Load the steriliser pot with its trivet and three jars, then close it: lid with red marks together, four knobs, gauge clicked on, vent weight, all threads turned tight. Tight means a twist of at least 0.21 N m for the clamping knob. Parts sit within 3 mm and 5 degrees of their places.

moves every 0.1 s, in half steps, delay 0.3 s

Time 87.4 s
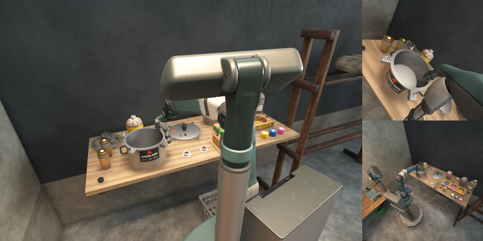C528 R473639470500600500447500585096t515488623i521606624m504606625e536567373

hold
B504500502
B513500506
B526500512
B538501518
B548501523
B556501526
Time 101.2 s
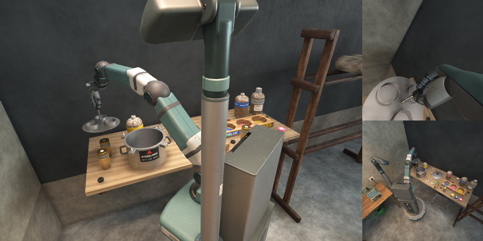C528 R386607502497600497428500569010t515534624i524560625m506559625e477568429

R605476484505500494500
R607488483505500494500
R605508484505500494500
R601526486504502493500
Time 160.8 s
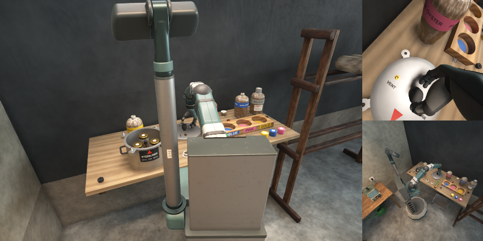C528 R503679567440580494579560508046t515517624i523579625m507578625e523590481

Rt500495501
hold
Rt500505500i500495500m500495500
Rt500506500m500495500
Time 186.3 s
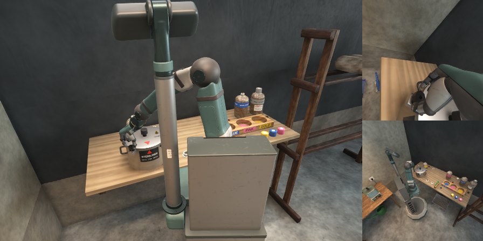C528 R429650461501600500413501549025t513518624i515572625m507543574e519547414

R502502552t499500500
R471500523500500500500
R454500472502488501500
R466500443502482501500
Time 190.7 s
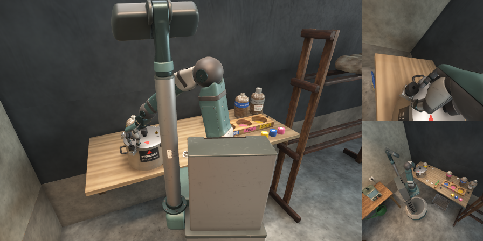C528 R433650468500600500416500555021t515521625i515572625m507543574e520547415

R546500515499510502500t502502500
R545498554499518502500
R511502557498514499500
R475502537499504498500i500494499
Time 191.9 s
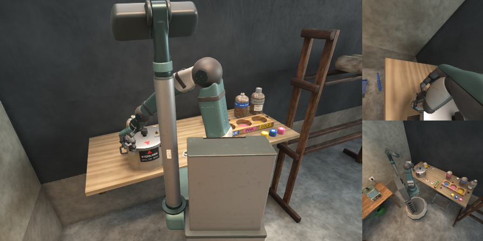C528 R431650458500600500412500548022t515521625i515573626m507543574e522547413

R456500487500490500500
R457500446500482500500
R492498441500486500500
R526500466500496500500t505506499i501501500
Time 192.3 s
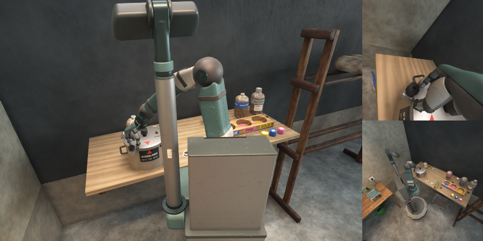C528 R433650467500600500416500555022t516521625i515573626m507543574e520547415

R546500515499510502500t501502499i500501500
R542498556499518502500
R510502559500514500500i499496500
R477500535501504498500i500494500
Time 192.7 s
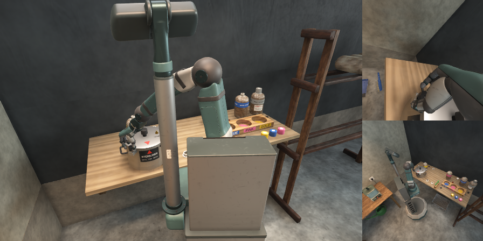C528 R431650458501600500412501548022t515521625i515572625m507543574e522547413

R456500485501490498500i500498500
R457500446500482500500
R491500443
R524500465t505506500
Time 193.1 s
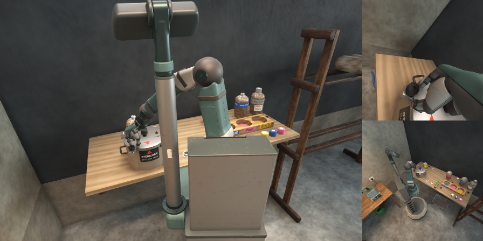C528 R433650467500600500416500555022t515521624i515573626m507543574e520547415

R546500515500508500500t502502500
R545498554500518500500t500501500
R511502557
R477500535i500495499
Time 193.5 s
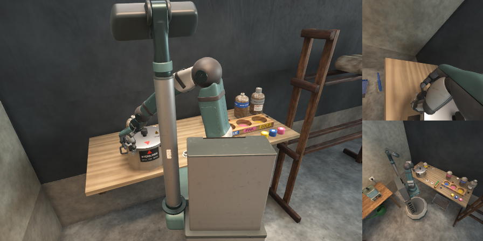C528 R431650458500600500412500548022t515521624i515572625m507543574e522547413

R456500487500492500500i500499500
R457500446500482500500
R492498441502486501500
R524500465500496500500t505506500
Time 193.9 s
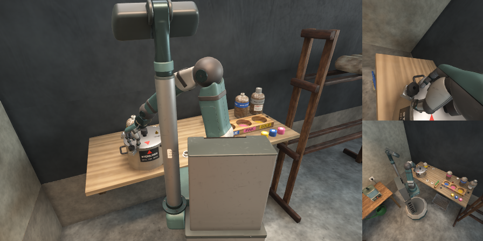C528 R433650467500600500416500555021t515522624i515572625m507543574e520547415

R546500515500510500500t502502500
R542500556500518500500
R510502559500514500500
R477500535500504500500i500495499
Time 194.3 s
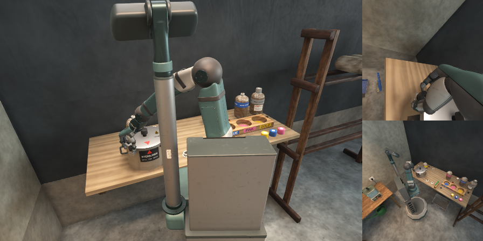C528 R431650458501600500412500548022t515521624i515572626m507543574e522547413

R456500485500492500500i500499500
R460500445500482500500
R492498441500486500500t503502500
R524500465500496500500t504506500
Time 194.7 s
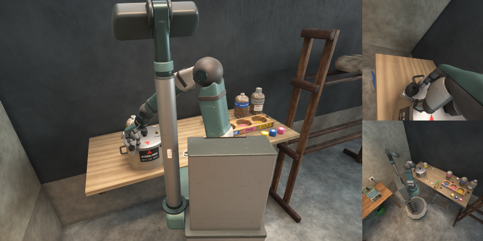C528 R433650467500600500416500555021t515522624i515572625m507543574e520547415

R545500517500510500500t501502500
R542500556500518500500
R511502557500514500500
R477500535500504500500i500495499
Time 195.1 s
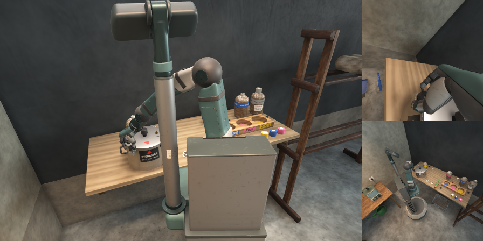C528 R431650458501600500412501548022t515521624i515573626m507543574e522547413

R456500487500492500500
R457500446500482500500i500499500
R492498441500486500500i500501500
R524500465500496500500t505506500
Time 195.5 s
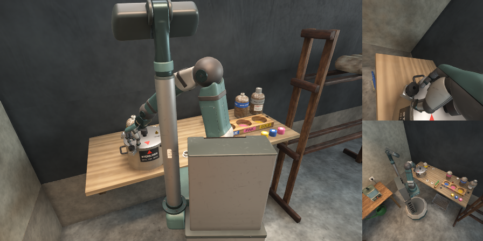C528 R433650467500600500416500555021t515522624i515573626m507543574e520547415

R546500515499510502500
R545498554500518500500t500501500
R511500557500514500500i499496500
R476500535500504500500i500494500
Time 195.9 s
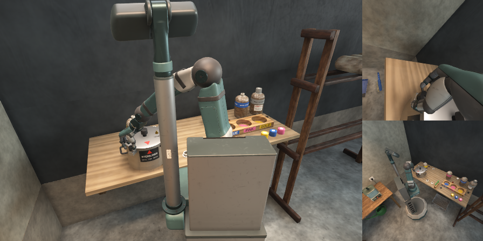C528 R431650458501600500412501548022t515521624i515572625m507543574e522547413

R456500487501490498500t500499500i500498500
R457500446501482498500
R492500441499488502500t503502500
R524500465t505506500
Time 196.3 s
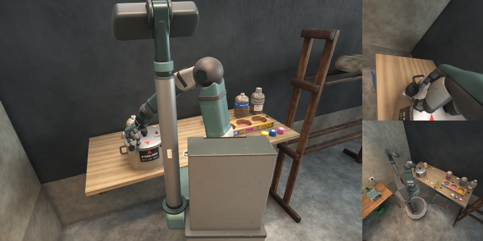C528 R433650467500600500416500555021t515522624i515573626m507543574e520547415

R546500515500508500500t502503500
R543498552500516500500t500501500
R511502534498510499500
R481500501500498500500i500494499
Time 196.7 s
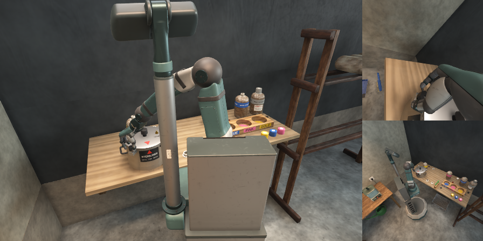C528 R431650458500600500412500548022t515521625i515572625m507543574e522547413

R476500489500494500500i500499500
hold
hold
hold
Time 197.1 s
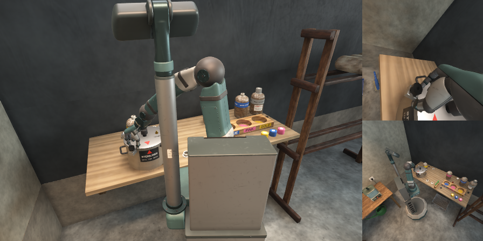C528 R434650463500600500415500552021t515522625i515573625m507543574e522547413

hold
R500488500t500495500i500504500
R500476500
R502458501500500500500
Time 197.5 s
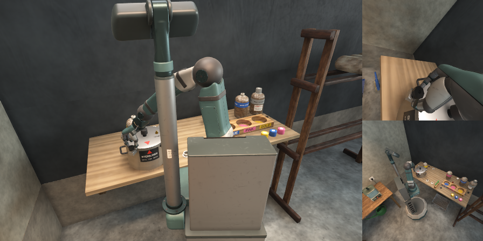C528 R432650463500600500414500552021t515522625i515573626m507543574e521547414

R507440506500502500500t500499500
R526430520499508498500
R545428532497514497500
R560432544497518495500
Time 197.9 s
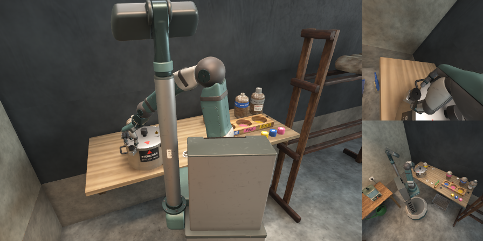C528 R432645463500600500414500552027t515518625i515576626m507543574e524547412

R573440552495522495500
R582450556495526495500
R587460560495526495500
R591470561495526495500
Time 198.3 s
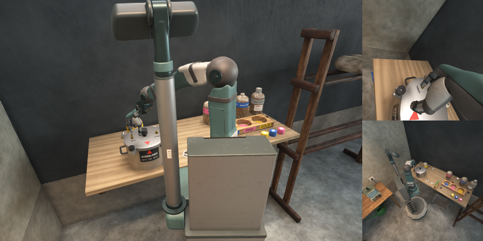C528 R441630469502600498420503559027t515517625i515576626m507543574e532546407

R595482562495528495500
R599492561497528495500
R601502560497528495500
R603512556497530495500
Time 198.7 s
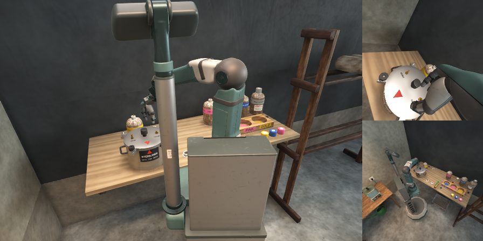C528 R458621480505600494433508574027t515517625i515576626m507543574e537546402

R603518554497530495500
R604522550499528496500
R607524549501528498500
R608524545501528498500
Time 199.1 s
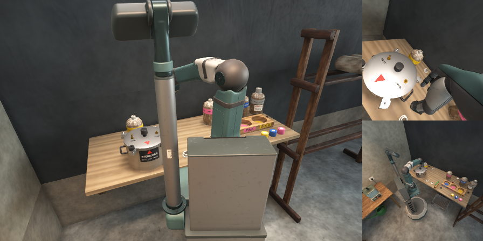C528 R478621491505599490450512586027t515517625i515576626m507543574e537546399

R610524544501528498500
R611524540502528499500
R612524538504528499500
R610524536504528499500
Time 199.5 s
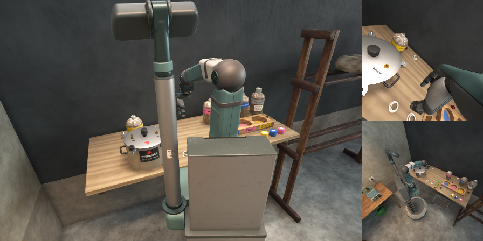C528 R499625501504599488470513594027t515518625i515576626m507543574e535546400

R611528534505528497500
R612532532505526497500
R610536531507526498500
R606542530507526498500
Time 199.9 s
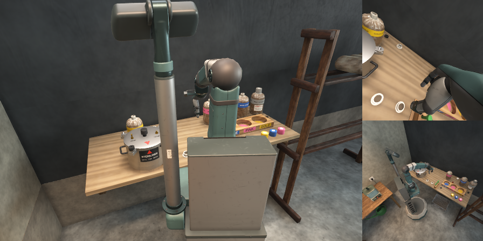C528 R521630509502599489491511599027t515518625i515576626m507543574e533546403

R603550527507524498500
R599558526505522497500
R593564524504522499500
R589570523506520500500
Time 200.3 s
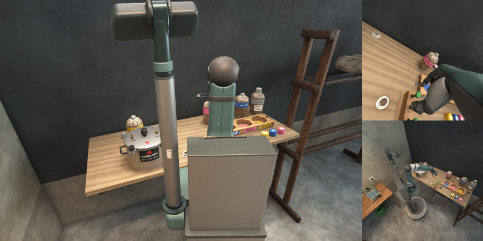C528 R542637516501600492510508599027t515518625i515576626m507543574e533546411

R585576522507518498500
R579580521507518498500
R572584518506516500500
R556580514504512499500
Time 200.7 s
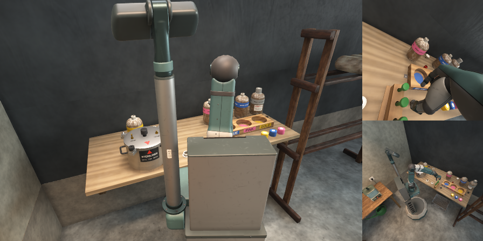C528 R561650521500600496526504596027t515518625i515576626m507543574e537548424

R541572510502508499500
R524552505502504499500
R511532499
R503516497
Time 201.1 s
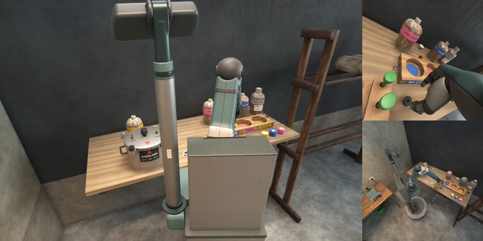C528 R575667526500600499537501593027t515518625i515576626m507543574e545553439

hold
R500502500
hold
hold
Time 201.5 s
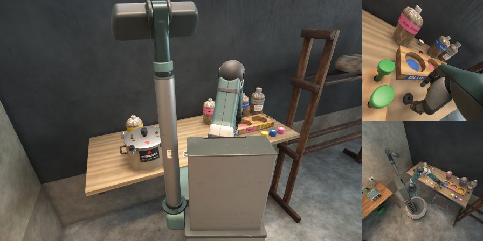C528 R578675526500600500539500592027t515518625i515576626m507543574e548556444

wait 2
R500510500
R500520500
R500536500
R500546500t500502500i500498500
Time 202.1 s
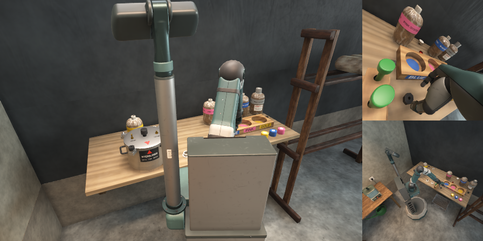C528 R578675526500600500538500592027t515518625i515576626m507543574e548556445

R500548500t500506499i500494499
R500542500t500501500i500499500
R500532500t500506499i500495499
R500524500t500499500i500501500
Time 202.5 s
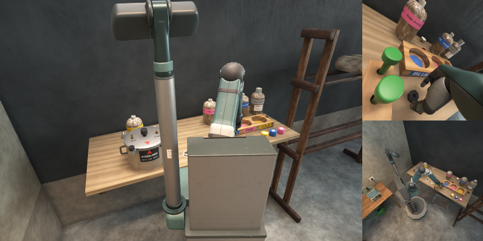C528 R578684526500600500538500592026t515518625i515575626m507543574e550559449

hold
hold
R501500498
Rt500504500i500496500
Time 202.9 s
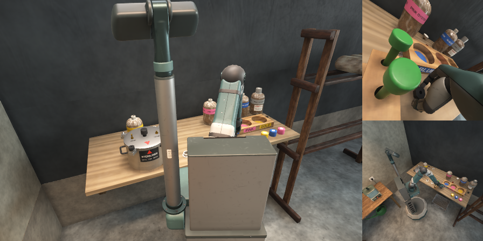C528 R578690526500600500538500592021t515522624i515572625m507543574e552563454

hold
Rt500504500i500496500
Rt500504500i500496500
Ri500496500
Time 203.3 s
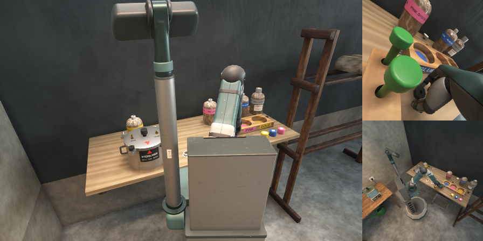C528 R578690526500600500538500592020t515522624i515572625m507543574e552563454

Rt500503500i500496500
Rt500502500i500498500
Rt501507498i501493498m500500498
Rt501512497i502489497m500500497
Ri502488497m500500497
Rt501512497m500500497
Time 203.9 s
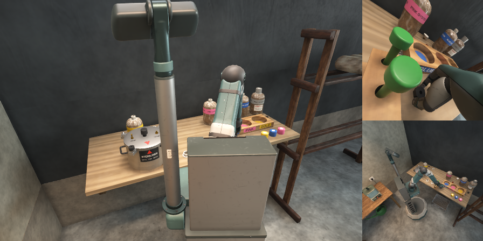C528 R578690526500600500538500592015t515526624i515568626m507543574e552563454

Ri501488497m500500497
Rm500500497
Rt501512497m500500497
hold
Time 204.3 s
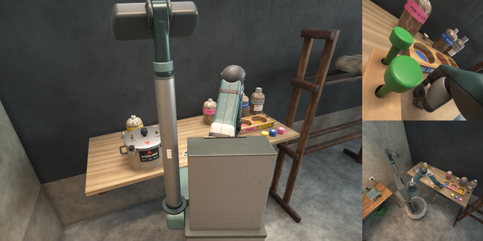C528 R578690526500600500538500592013t515527624i516567625m507543570e552563454

R500494500m500500497
R500484500
R499466502
R496446501m500501498
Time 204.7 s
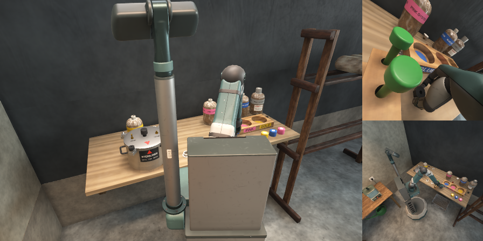C528 R578690526500600500538500592013t515527624i515567625m507543566e552563454

R486428504500496500500
R471414508500492500500
R459408513500490500500
R448408514500488500500
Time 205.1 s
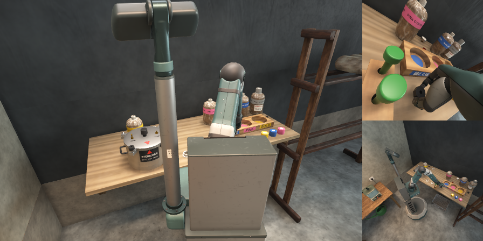C528 R578681526500600500538500592013t515527624i515567625m507544564e550560450

R442410515499488502500
R434414512499486502500
R428420511500484500500
R423426509500482500500
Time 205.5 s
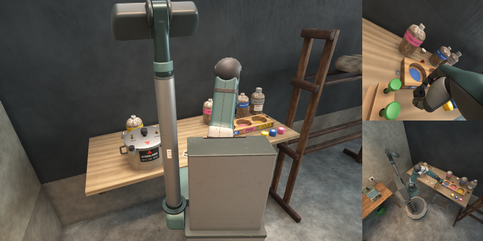C528 R568662529501600500531499595014t515527624i515567625m507544563e543552438

R415430505499482502500
R410436501499480502500
R405444498500480500500
R401452497499478502500
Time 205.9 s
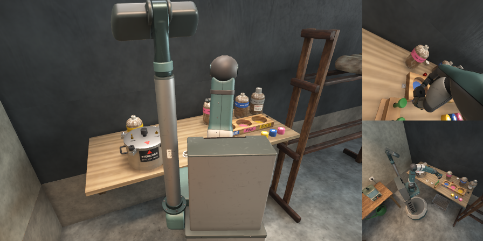C528 R553644531501600500519499598014t515527624i515567625m507544563e537549428

R398458494499478502500
R394462491499476502500
R393466488500476500500
R391470488499476502500
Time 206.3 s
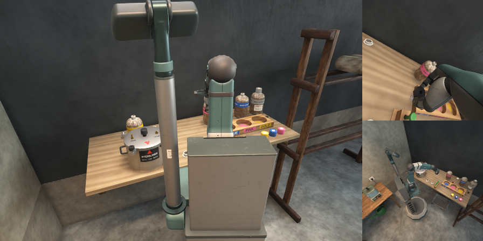C528 R534633530501600500503500600013t515527624i515567625m507544563e533547420

R389474487499476502500
R389478487499476502500
R389488487499476502500
R388500485499476502500
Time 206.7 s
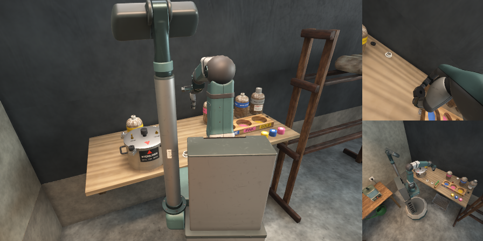C528 R512625528501600500485500599013t515527624i515567625m507544563e531546416

R388514485500476500500
R390530485500476500500
R396546485499478502500
R405560483499482502500
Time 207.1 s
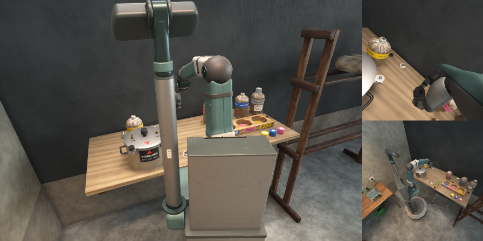C528 R489623525500600500468500595013t515527624i515567625m507544563e529547417

R421566486501486502500
R444568490501490502500
R467560493500494500500
R485542496
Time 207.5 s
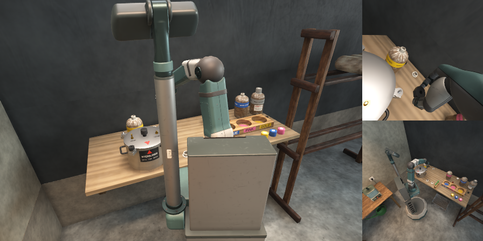C528 R469633522501600500454501589013t515527624i515567625m507544563e524548424

R495524496
hold
R500502500
hold
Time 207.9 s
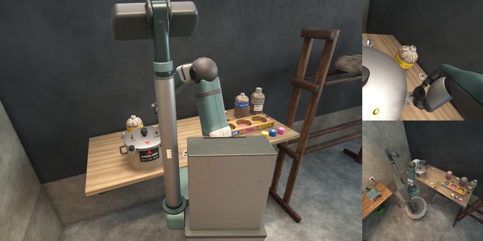C528 R463644521500600500450500587013t515527624i515567625m507544563e519550430

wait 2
R500502500
R499506502
R499508502
R500508500
R501510498
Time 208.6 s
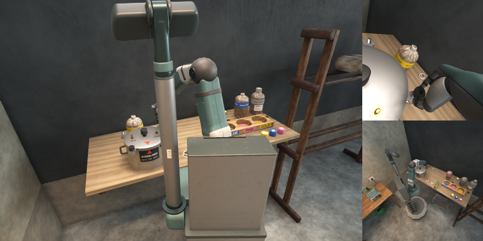C528 R463645521500600500450500587013t515527624i515567625m507544563e519550430

R500510500
R500510500
R500510500
R500510500
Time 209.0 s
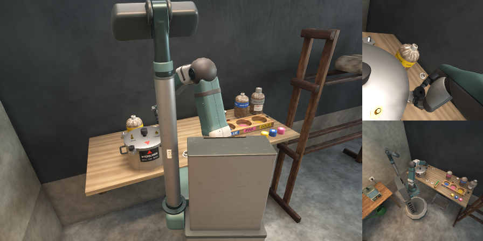C528 R463647521500600500450500587013t515527624i515567625m507544563e519551431

R500510500500500500500
R500510500
R500508500
hold
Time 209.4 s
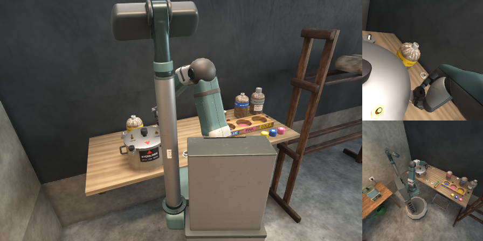C528 R463649521500600500450500587013t515527624i515567625m507544563e518551432

R500500500
hold
hold
hold
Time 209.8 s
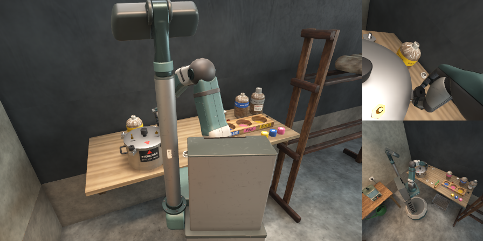C528 R463650521500600500450500587014t515527624i515566625m507544563e518551433

hold
hold
Rt501508498i501493498
R500500500t500501500i500499500
Rt500498500i500502500
Rt500496500i500504500
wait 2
Ri500501500m500499505
